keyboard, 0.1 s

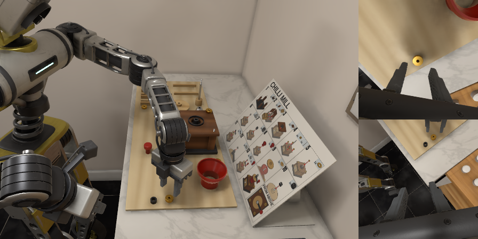R -158 486 361, 18 86 47, 93 0 -36, 42. L 10 632 538, 0 100 0, 76 0 -65, 42. Camera 706, 3 58 81, 100 -6 0

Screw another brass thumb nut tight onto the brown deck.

L> f3
